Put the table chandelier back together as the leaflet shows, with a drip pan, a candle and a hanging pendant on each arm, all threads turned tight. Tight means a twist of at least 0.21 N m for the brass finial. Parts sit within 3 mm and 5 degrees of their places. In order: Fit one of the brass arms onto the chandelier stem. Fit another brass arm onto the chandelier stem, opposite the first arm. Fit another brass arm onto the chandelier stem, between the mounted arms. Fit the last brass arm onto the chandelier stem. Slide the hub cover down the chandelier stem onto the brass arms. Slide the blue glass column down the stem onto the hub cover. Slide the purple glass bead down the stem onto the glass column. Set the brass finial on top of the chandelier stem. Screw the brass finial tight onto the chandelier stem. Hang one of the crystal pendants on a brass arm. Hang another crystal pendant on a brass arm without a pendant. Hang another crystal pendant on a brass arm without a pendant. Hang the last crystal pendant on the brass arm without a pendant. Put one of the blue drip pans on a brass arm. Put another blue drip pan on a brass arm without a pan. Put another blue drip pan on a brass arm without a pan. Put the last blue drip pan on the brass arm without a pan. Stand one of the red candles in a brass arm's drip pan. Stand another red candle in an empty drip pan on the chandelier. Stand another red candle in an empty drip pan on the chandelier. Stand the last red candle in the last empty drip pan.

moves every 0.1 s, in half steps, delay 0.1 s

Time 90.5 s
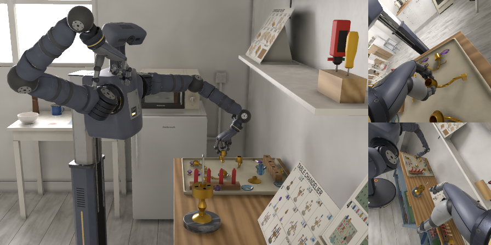C515 R445551568500600500569500572096t515488623i524606624m506607625r490540566l479539560e374550576 L555677773500600500597500523018t515469624i523437625m505434624r490457556l478459551e517590792

L497420465500486500500
L498426435500476500500e494466510
L498442405499466503500e503474494
L498460389499460503500e509484488
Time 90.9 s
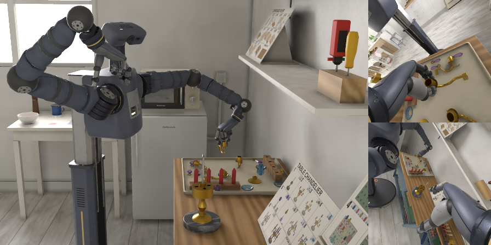C515 R445551569500600500570500572096t515488623i524606624m506607625r490540566l479539560e374550576 L555660759500600500592500540018t515469624i524437624m505434624r490457556l478459551e515581795

L498472385499458503500e514490483
L497476383499458503500e513488482
L496476381498458501500e513490482
L496476381498458501500e513490479
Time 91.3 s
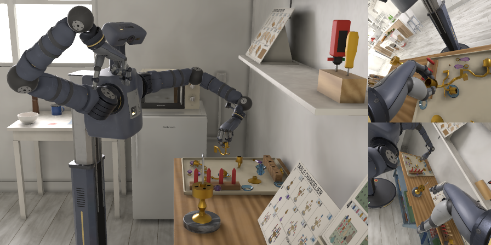C515 R445551568500600500570500572096t515488623i524606624m506607625r490540566l479539560e374550576 L554654733498600500574501567018t515469624i524437624m505434624r490457556l478459551e518579791

L496474381498456501500e516488475
L499476382498456501500e519486469
L499474382498458501500e521484463
L496476381498458501500e521480459
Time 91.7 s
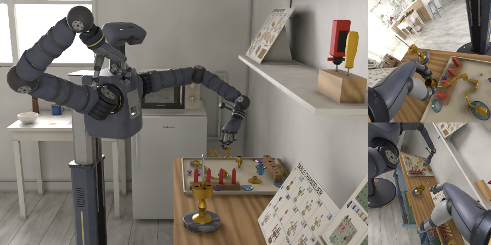C515 R445551568500600500570500572096t515488623i524606624m506607625r490540566l479539560e374550576 L553649711497600499553502585018t515469624i524437624m505434624r490457556l478459551e521577786

L496476381497456502500e521472452
L499476382497456502500
L499476382497456499500
L496476381497458499500
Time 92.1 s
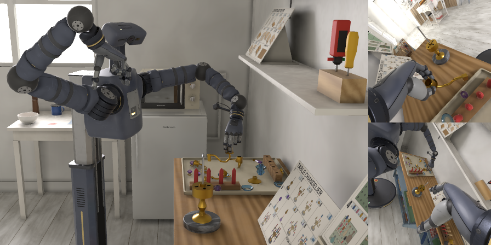C515 R445551568500600500569500572096t515488623i524606624m506607625r490540566l479539560e374550576 L553644685496600498522503597018t515469624i524437624m505434624r490457556l478459551e526571775

L496474381497458499500
L498474380497458499500
L497476383497458499500
L498476385497458499500
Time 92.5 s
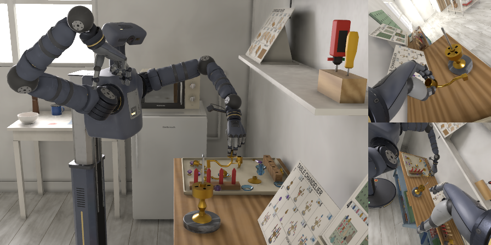C515 R445551568500600500569500572096t515488623i524606624m506607625r490540566l479539560e374550576 L552639658496600495490504599018t515469624i524437624m505434624r490457556l478459551e529561756

L499478391497460499500e473436373
L499492407499466498500t501477491e471460386
L498508426499472498500e472478404
L501522456499484498500e484500438
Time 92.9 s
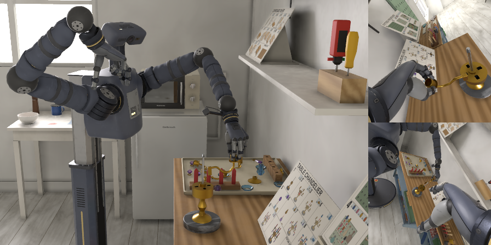C515 R445552568500600500570500572096t515488623i524606624m506607625r490540566l479539560e374550576 L551636636498600494463504593018t515469624i524438624m505434624r490457556l478459551e524548730

L503528485e497512470
L502522499e501510490
Le501502497
hold
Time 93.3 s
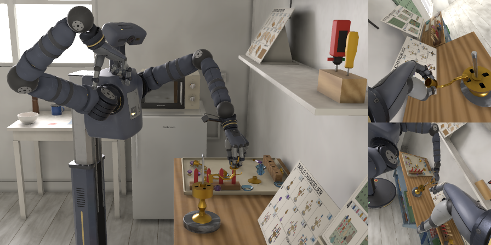C515 R445551568500600500569500572096t515488623i524606624m506607625r490540566l479539560e374550576 L551641632498600494459505591018t515469623i524438624m505434625r490457556l478459551e523550721

R497500499 L499498498
hold
hold
hold
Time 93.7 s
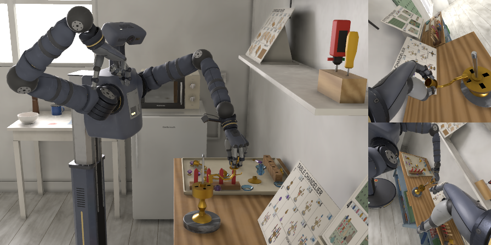C515 R445552568500600500570500572096t515488623i524606624m506607625r490540566l479539560e374550576 L551641632499600494459505591018t515469623i524438624m505434625r490457556l478459551e523550721

hold
L499498503498498501500
L497502502
L492508502500498500500
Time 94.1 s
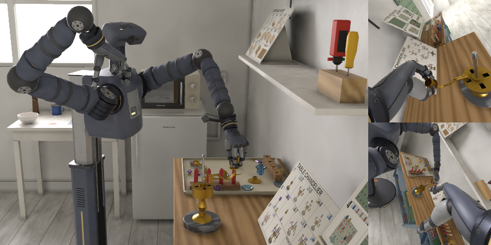C515 R445551568500600500569500572096t515488623i524606624m506607625r490540566l479539560e374550576 L551641632498600493458506591018t515469623i524438624m505434625r490457556l478459551e523549721

L491508505e497496495
Lm501514494e502502503
hold
L500498500
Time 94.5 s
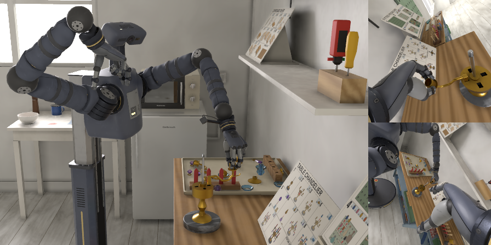C515 R445552568500600500569500572096t515488623i524606624m506607625r490540566l479539560e374550576 L550643633499600493458505590018t515469624i524438624m506434625r490457556l478459551e522549720

hold
hold
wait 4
L498498501
hold
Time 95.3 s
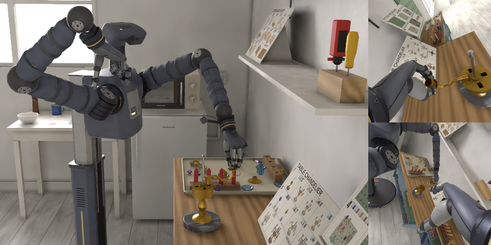C515 R445551568500600500569500572096t515488623i524606624m506607625r490540566l479539560e374550576 L550642633499600493458505590018t514469624i524438624m507434624r490457556l478459551e522549720

hold
hold
L500502500501498502500
L500506500502496503500t503477492i497510497m499513495
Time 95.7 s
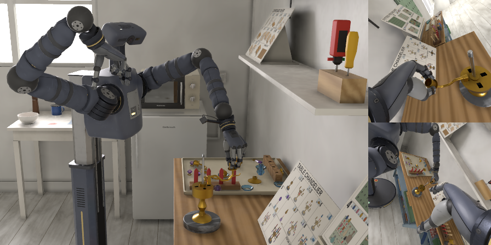C515 R445551568500600500570500572096t515488623i524606624m506607625r490540566l479539560e374550576 L549643633498600494457505590018t514469624i524438624m507434624r490457556l478459551e522549720

hold
hold
L500504500
L500508500e504510500
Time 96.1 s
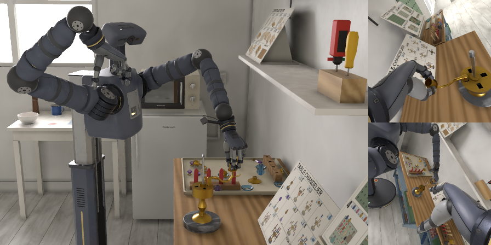C515 R445551568500600500569500572096t515488623i524606624m506607625r490540566l479539560e374550576 L549643633497600494456504590018t515469624i523437625m506434624r490457556l478459551e522549719

L498510501e506512503
L500510500t502478492i499509497m500512495e505510502
L500506500e503506501
Lt502479492e500500500
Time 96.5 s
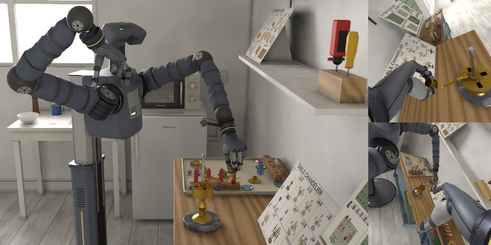C515 R445551568500600500570500572096t515488623i524606624m506607625r490540566l479539560e374550576 L549646633497600494456504590018t515469624i523437625m507434625r490457556l478459551e523551720

hold
hold
L504514503t502478492e508516502
L507528501e513530502
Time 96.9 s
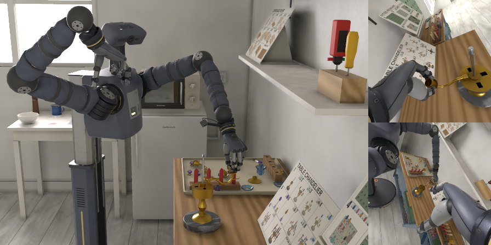C515 R445551568500600500570500572096t515488623i524606624m506607625r490540566l479539560e374550576 L549646633497600494456504590018t515469624i523437625m507434624r490457556l478459551e523552719

L507532501e513532502
L505524502e508524502
L502512503e504512500
Le503504501
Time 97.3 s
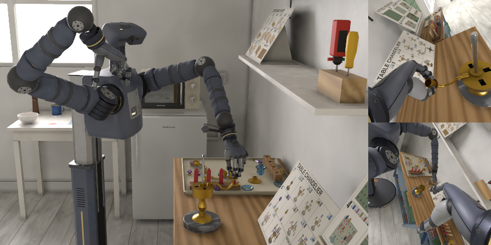C515 R445551568500600500569500572096t515488623i524606624m506607625r490540566l479539560e374550576 L551653633497600494456504590018t515469624i523437625m507434625r490457556l478459551e526558720

L500498500
hold
L500500500t502483494i499507497m499510496
Lt501494499i500502500m500503499
L500500500t500501500i500499500m500499500
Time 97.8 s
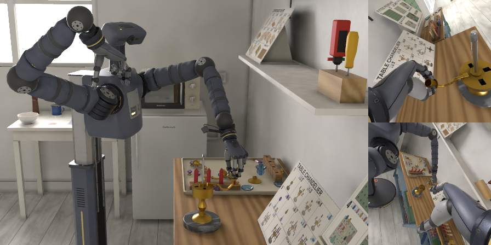C515 R445551568500600500570500572096t515488623i524606624m506607625r490540566l479539560e374550576 L551652633497600494456504590018t515469624i523437624m507434625r490457556l478459551e526558720

Lt500502500i500498500m500498500
Lt500503500i500497500m500497500
Lt500504500i500496500m500496500
Lt500506500i500494500m500495500r500500503l500501504
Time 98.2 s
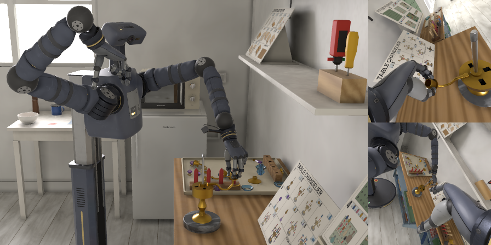C515 R445551568500600500569500572096t515488623i524606624m506607625r490540566l479539560e374550576 L551653633497600494456504590024t515472624i524435625m507431625r490457556l478459551e526558720

Li500495500m500498500r500501503l500501503
Li500496500r500502507l501502506
Lr500501504l500501503
Li500499501l500500503
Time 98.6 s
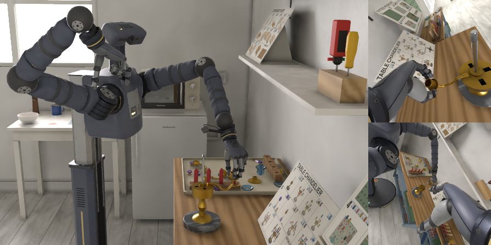C515 R445551568500600500569500572096t515488623i524606624m506607625r490540566l479539560e374550576 L551653633497600494456504590034t514478624i524429625m507428625r490459559l478460554e526558720

Lr500500502l500500502
Lm500499500
Lr500500502
Lr500500502l501500501
L500496500r500500502l501500501
L500478500e503498514
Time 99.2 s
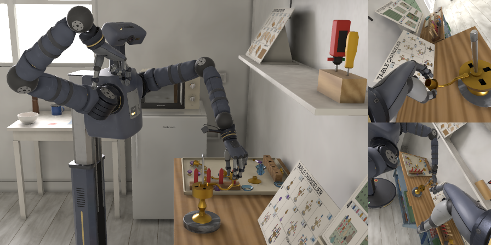C515 R445551568500600500569500572096t515488623i524606624m506607625r490540566l479539560e374550576 L551652633497600494456504590035t514478624i524428626m507427625r490459565l478461559e526558720

L501460506r500501501e509498536
L504458528e515504560
L509470552502502499500t501501501i500499500e520514581
L515494581502504499500e520530599
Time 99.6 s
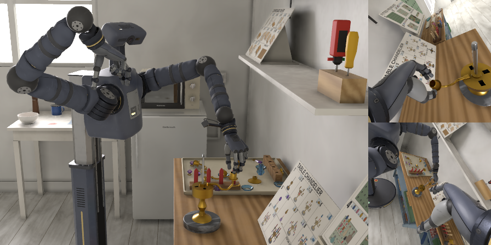C515 R445552568500600500570500572096t515488623i524606624m506607625r490540566l479539560e374550576 L551646635497600494456504590035t514478624i524428626m507427625r490460566l479461559e528558728

L521514603501506502500
L522526614501506502500
L522528618502506499500e494516601
L520528619502506499500e487518601
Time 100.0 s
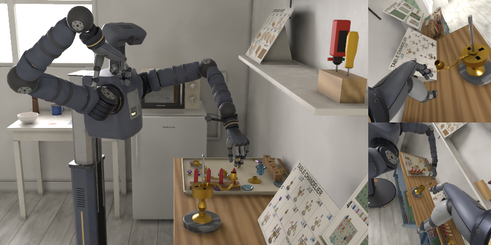C515 R445551568500600500569500572096t515488623i524606624m506607625r490540566l479539560e374550576 L555647656498600495459503591037t515479625i524427626m507427625r490460566l479461559e530564750

L520526619502504499500t500501500e480526605
L521528621503504501500e475540603
L522528623503506501500i500499500m499499501e467544601
L524528622502506499500e462546592
